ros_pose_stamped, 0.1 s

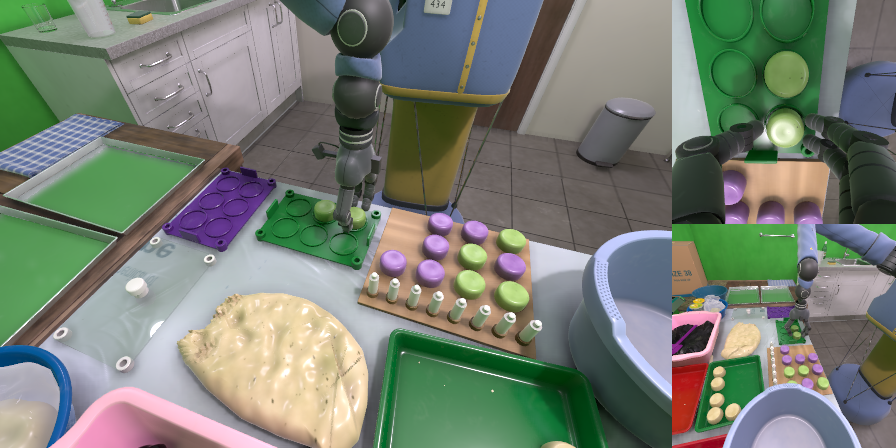R 637 -149 43, 1 0 -100, -99 14 -1, 53, tips 0 -38 177, 15 37 178, -15 37 178. Camera 1119 -44 520, -66 -20 -72, -27 96 -2
pose: {position: {x: 0.6371, y: -0.1494, z: 0.0429}, orientation: {x: -0.655, y: 0.755, z: -0.002, w: 0.003}}
gripper: {position: 0.0528}
thumb: {thumb_x: 0.0000, thumb_y: -0.0384, thumb_z: 0.1765}
index: {index_x: 0.0152, index_y: 0.0367, index_z: 0.1779}
middle: {middle_x: -0.0152, middle_y: 0.0370, middle_z: 0.1779}

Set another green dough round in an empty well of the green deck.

pose: {position: {x: 0.6365, y: -0.1414, z: 0.0616}, orientation: {x: -0.659, y: 0.752, z: -0.002, w: 0.003}}
gripper: {position: 0.0535}
index: {index_x: 0.0152, index_y: 0.0372, index_z: 0.1778}
middle: {middle_x: -0.0152, middle_y: 0.0364, middle_z: 0.1778}
